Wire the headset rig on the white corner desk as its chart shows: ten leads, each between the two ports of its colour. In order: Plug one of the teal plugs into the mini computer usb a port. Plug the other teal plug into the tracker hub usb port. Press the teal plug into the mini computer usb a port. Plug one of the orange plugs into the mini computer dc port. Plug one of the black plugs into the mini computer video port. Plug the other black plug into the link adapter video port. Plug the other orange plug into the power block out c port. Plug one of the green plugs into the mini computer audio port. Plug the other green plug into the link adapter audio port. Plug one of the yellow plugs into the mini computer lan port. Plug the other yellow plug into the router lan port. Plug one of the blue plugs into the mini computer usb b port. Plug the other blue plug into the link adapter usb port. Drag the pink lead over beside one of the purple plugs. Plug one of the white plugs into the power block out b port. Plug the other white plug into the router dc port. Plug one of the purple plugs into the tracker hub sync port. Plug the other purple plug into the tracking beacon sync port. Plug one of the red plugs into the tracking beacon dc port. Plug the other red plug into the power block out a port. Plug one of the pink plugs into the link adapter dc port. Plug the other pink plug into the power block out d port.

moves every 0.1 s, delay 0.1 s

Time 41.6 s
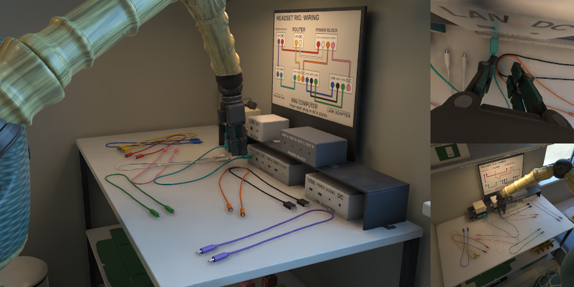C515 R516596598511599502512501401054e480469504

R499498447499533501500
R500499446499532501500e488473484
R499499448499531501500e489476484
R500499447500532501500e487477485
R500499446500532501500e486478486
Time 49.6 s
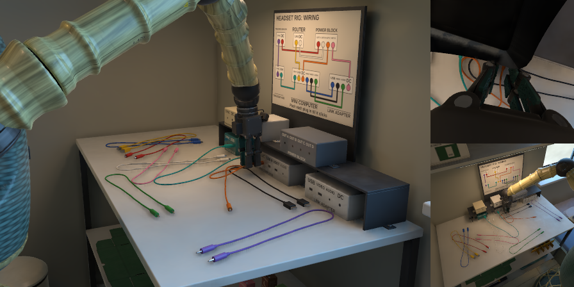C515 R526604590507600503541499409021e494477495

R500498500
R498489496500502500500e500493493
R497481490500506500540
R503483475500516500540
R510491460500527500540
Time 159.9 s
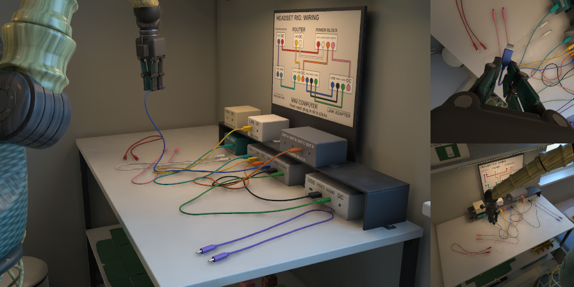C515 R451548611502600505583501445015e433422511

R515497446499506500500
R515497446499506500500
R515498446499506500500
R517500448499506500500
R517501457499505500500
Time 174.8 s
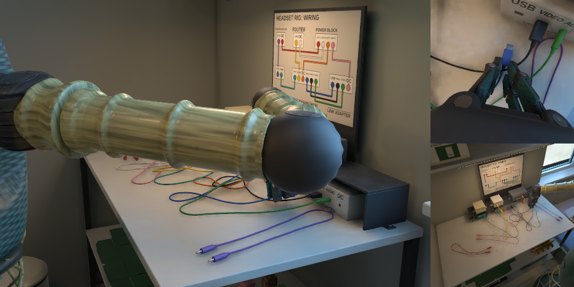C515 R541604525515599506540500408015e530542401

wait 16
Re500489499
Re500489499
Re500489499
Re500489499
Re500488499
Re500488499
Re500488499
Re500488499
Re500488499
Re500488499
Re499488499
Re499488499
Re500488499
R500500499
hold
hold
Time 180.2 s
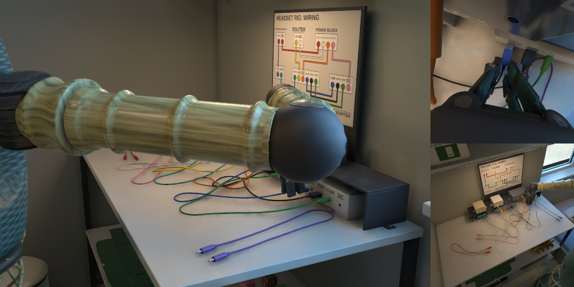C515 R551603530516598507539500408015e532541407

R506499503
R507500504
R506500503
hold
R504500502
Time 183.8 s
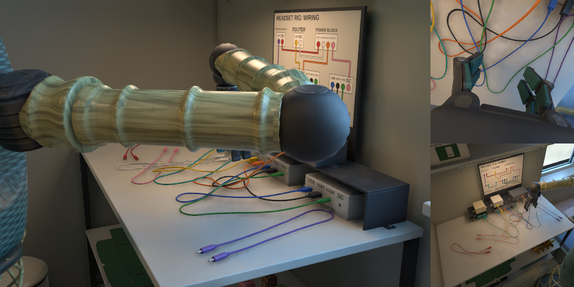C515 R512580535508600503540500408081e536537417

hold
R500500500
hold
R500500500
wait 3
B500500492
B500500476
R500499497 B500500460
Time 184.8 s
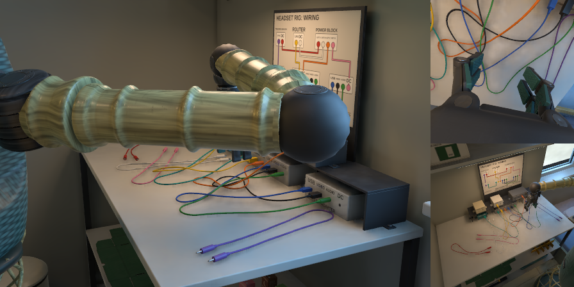C515 R513580532508600503538500408081e534537411

B500500447
B500500437
R500500500 B500500432
B500500432
R499499500 B500500437
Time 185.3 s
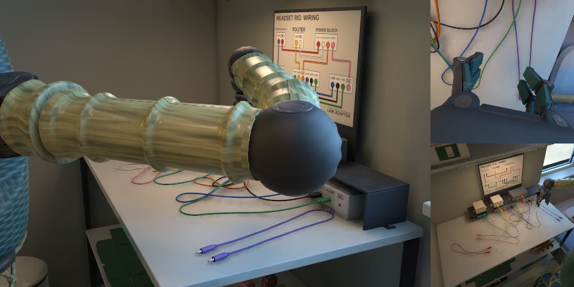C515 R524580495508600501518500402081e517537371

B500500447
B500500461
B500500477
R500500502
R500500503
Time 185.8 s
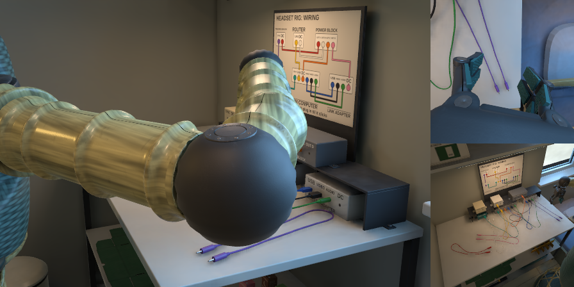C515 R527580469508600501503500400081e505537351

hold
hold
hold
hold
R499500502
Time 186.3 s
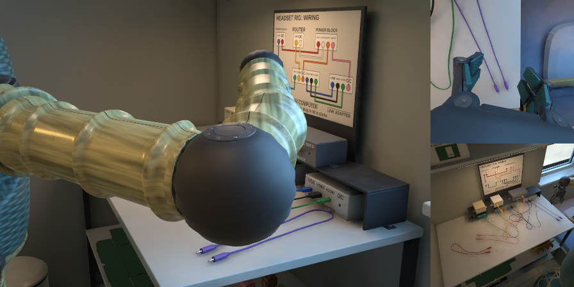C515 R527580470508600500503500400081e505537352

R499499503500499500500
R498499505500498501500
R498499507500497501500
R497500509500497501500
R496500510500497502500
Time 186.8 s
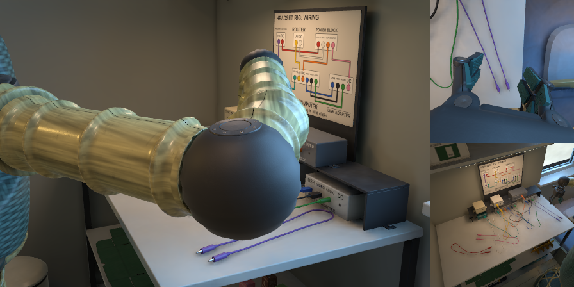C515 R526580473507600501507500400081e507536355

R496499512500496502500
R495499514500495502500
R494499516500494502500
R494499518501493502500
R493499519501493503500
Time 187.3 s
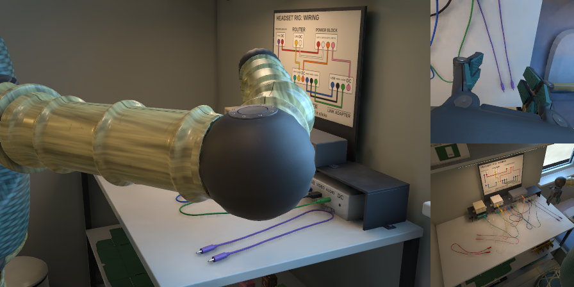C515 R524580481503600501517501401081e512533361

R492499521500492503500
R491499522500492503500e512488519
R490498523500491503500
R489497524500491504500
R488498525500491504500
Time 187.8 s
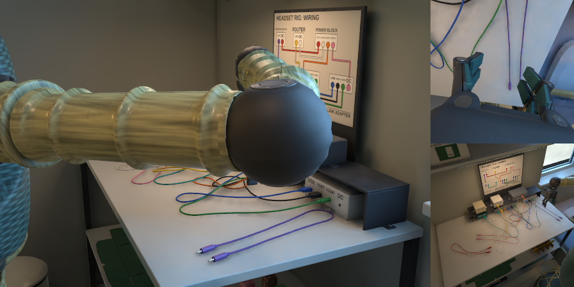C515 R519579493497600501532502405081e519527372

R488498526500490504500e512484524
R486498526500490504500
R485497527500490504500
R484498527500489504500e511483530
R484498527500489504500e510480532
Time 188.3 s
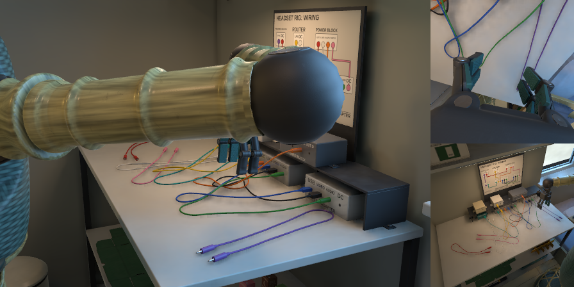C515 R511579507489599498549504413081e525519388

R483497527499490504500e509479533
R482497527499490504500e508480534
R482497527499489504500e506478535
R481498527499489504500e505478536
R481497527499490504500e503477537
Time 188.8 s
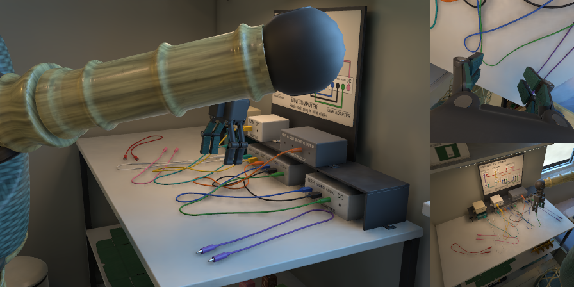C515 R501577521483598493566506425081e529507407

R480497526499490504500e502477535
R480498526499490503500e500476537
R480498525499491503500e498476537
R479498525499491503500e496476538
R479498524499491503500e493474538
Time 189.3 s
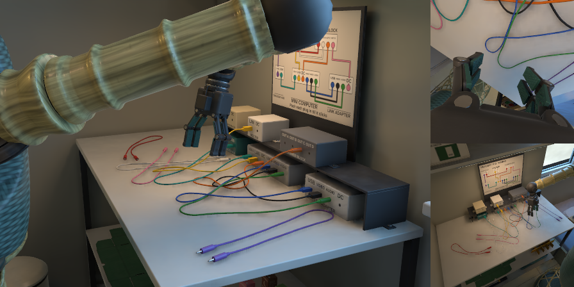C515 R490577535478597487578509438081e528494428

R480499523499492503500e491473538
R480499523499492503500e489473538
R481499522499492502500e488475538
R481500521498493502500e486476538
R482500521499493502500e484476537
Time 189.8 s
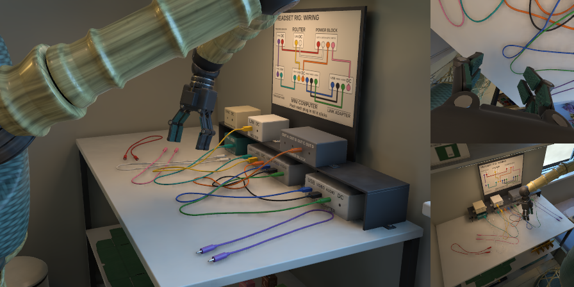C515 R480576547476595480586511450081e522480449

R483500521499493501500e482476536
R483501520499494501500e480477536
R483501520499494500500e478477535
R484502519499494500500e478478533
R485502518500495500500e476478532
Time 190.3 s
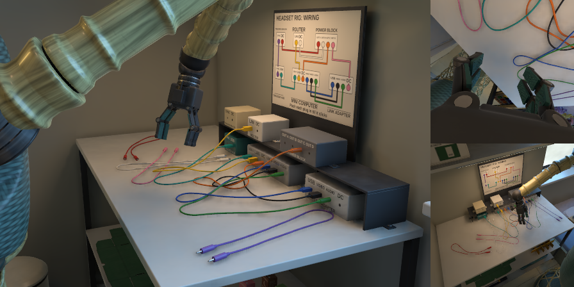C515 R470577557478594475591511461081e511468469

R487502517500496500500e475479530
R487502517500496499500e474481530
R487502517500495499500e473482529
R489502516500496499500e472483528
R490502515500496499500e472485526
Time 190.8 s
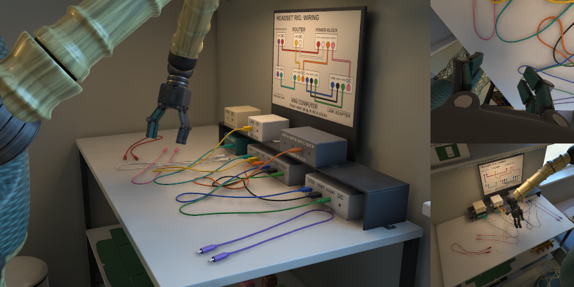C515 R463579566480594472594510468081e496458485

R491502515501496499500e472486524
R491503515501497498500e472487523
R492503514501497498500e472488523
R493502514501497498500e473489521
R494502513501497498500e474491520
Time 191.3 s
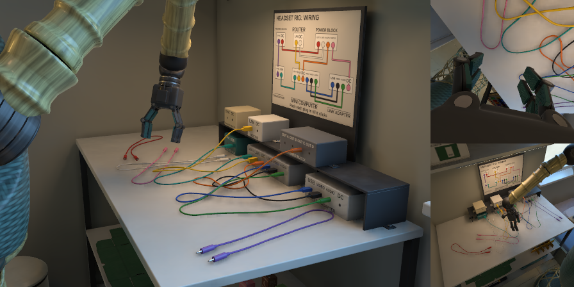C515 R459580574485595472596508475081e481451497

R495502512501497498500e474492518
R495502511501497498500e475492517
R495501511501498498500e476493516
R496502511501498497500e477494515
R497502510501498497500e478496513
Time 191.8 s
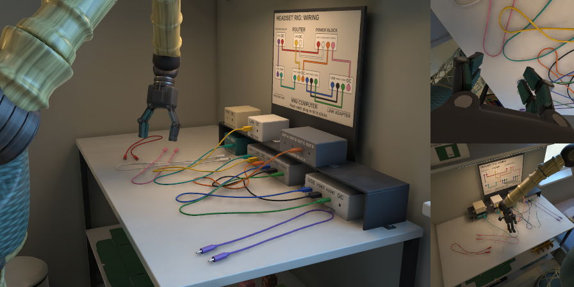C515 R456582580490596473598505479081e468447506

R497501509501498498500e480496511
R498501508501498498500e482496510
R498501507e483497509
R498501507501499499500e485498508
R499501506501499498500e487498507
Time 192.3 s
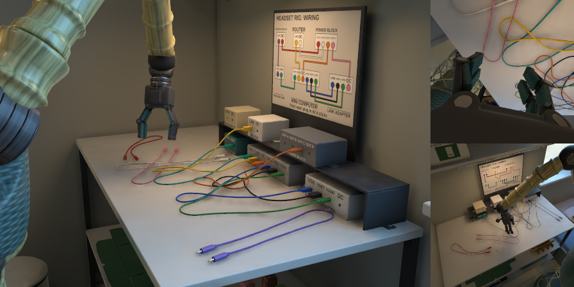C515 R455582585493596474598502482081e458446511

R499500505501499498500e489498506
R499500504e490499505
R499500503e492499504
R499500502500499500500
hold
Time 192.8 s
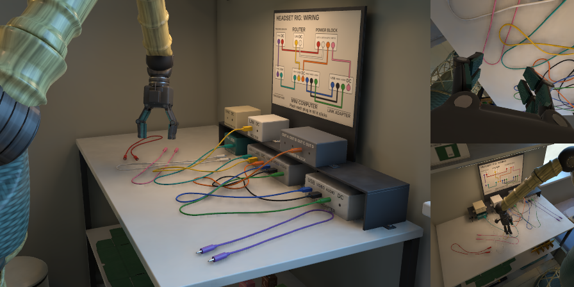C515 R455582587495597474599500484081e454445514

hold
R499501499500501499460
R496505494501509499460
R493510488501519500460
R490515480502528500461
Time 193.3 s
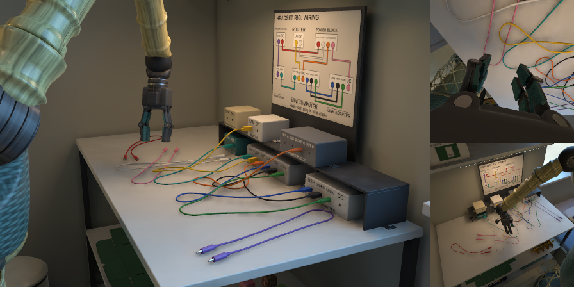C515 R453585584493597476596500471036e452444513

R487519476502535499500
R485521473502539498500
R485522473502540498500
R488525476502536499500
R490527480501530499500
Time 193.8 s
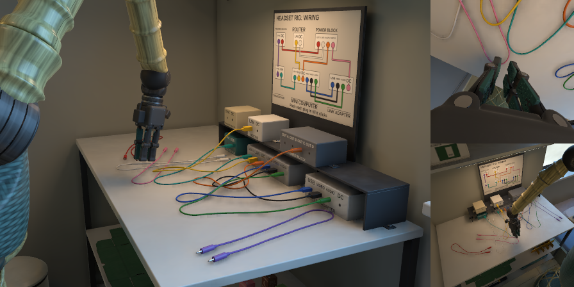C515 R446597570483598489555500417016e446440512

R494527488500518499500
R498525496500507500500
R500521500
R500516500
R500508500
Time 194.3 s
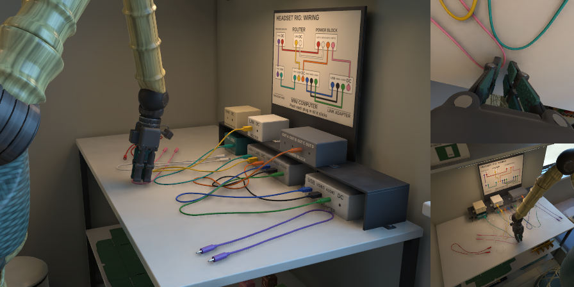C515 R444609567481598492540500408016e447446518

hold
hold
R499500500500499500484
R499500500
hold
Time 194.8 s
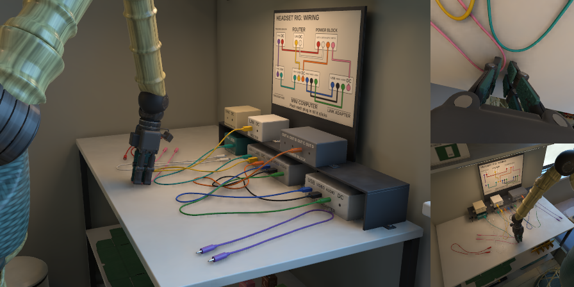C515 R444610567481598491541500409003e447446519

hold
R500499499
R499494497
R498487494
R497479489499501502500
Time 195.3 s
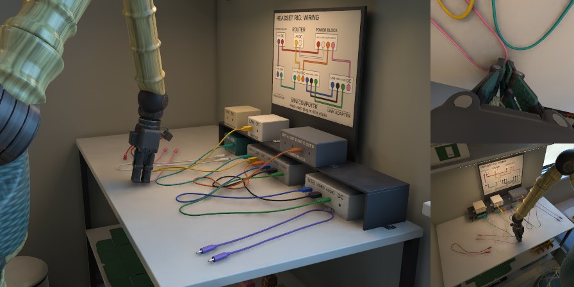C515 R444607566481598492541500409003e447444517

R496473484498501504500
R496466480498500505500
R496458479498500506500
R496452482497500507500
R497449486496500507500
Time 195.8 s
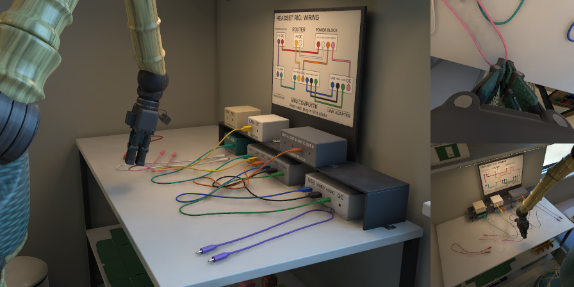C515 R442588556473596489540501408003e449432498

R499448492496500507500e505482460
R500448496497500507500e506485463
R502447498497500507500
R502447499497500507500
R501447501496500507500
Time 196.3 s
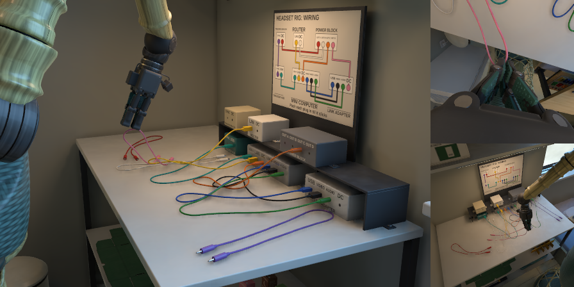C515 R442559553462591484540501408003e450423478

R501447502496499507500
R501447504497499507500
R500447506497500507500
R499447508497500506500
R499448510497500506500
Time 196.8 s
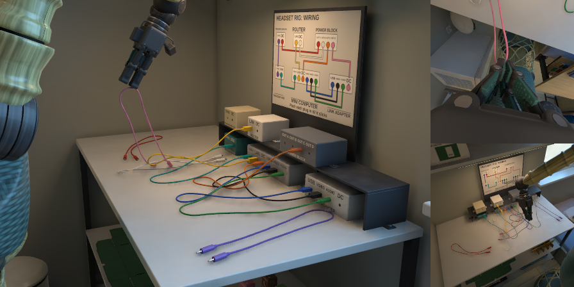C515 R443531555452585479541500409003e449419467

R499452510498500506500
R500458509498500505500
R500467507498500504500
R500477505498500503500
R499488503499500502500
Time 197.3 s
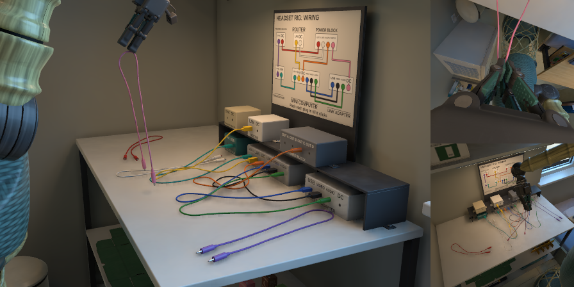C515 R442511559446581476541500409003e449419465

R500496502
hold
hold
hold
hold
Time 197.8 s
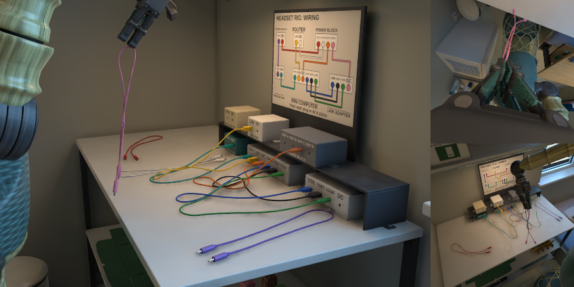C515 R442510560446580476541500409002e449419465

hold
hold
hold
hold
hold
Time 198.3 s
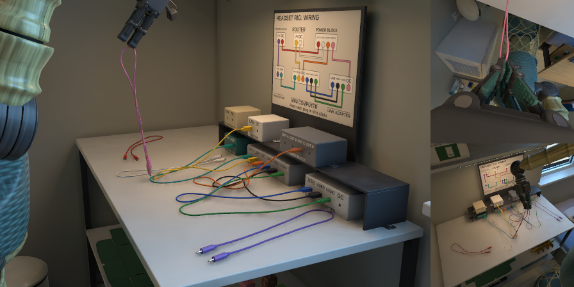C515 R442510560446580476541500409002e449419465

hold
hold
hold
hold
hold
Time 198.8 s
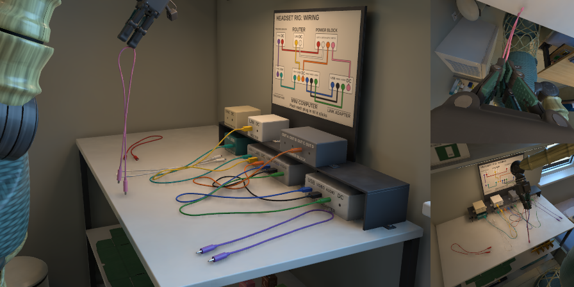C515 R442510560446580476541500409002e449419465

hold
hold
hold
hold
hold
